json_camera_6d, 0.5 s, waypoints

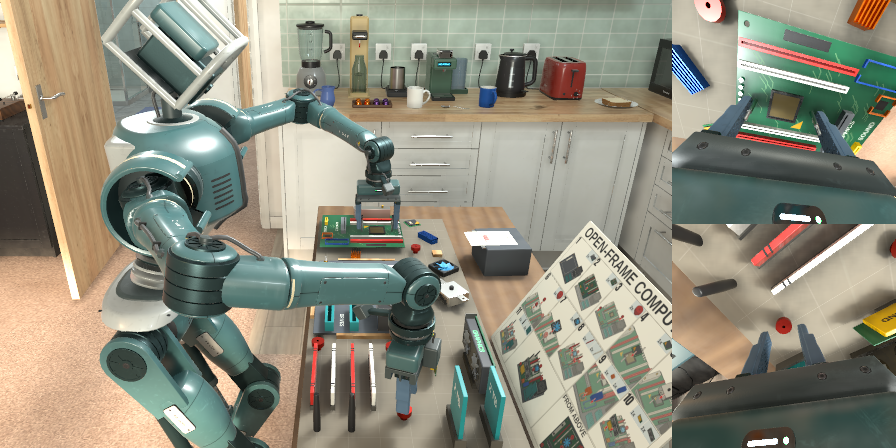R 113 274 878, 1 90 43, 36 -40 84, 38. L 111 0 1486, 1 91 42, -100 0 1, 87. Base. Camera 683, 0 -91 -42
{"right": {"position": [0.113, 0.274, 0.878], "rotation": [-0.933, -0.147, 0.328, 0.359, -0.400, 0.843], "gripper": 0.038}, "left": {"position": [0.111, 0.000, 1.486], "rotation": [-0.012, 0.422, -0.906, -1.000, 0.003, 0.014], "gripper": 0.087}, "base": [0.000, 0.000, 0.000]}

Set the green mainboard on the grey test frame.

{"right": {"position": [0.113, 0.274, 0.878], "rotation": [-0.933, -0.147, 0.328, 0.359, -0.400, 0.843], "gripper": 0.038}, "left": {"position": [0.113, -0.008, 1.436], "rotation": [-0.012, 0.422, -0.907, -1.000, 0.002, 0.015], "gripper": 0.077}, "base": [0.000, 0.000, 0.000]}
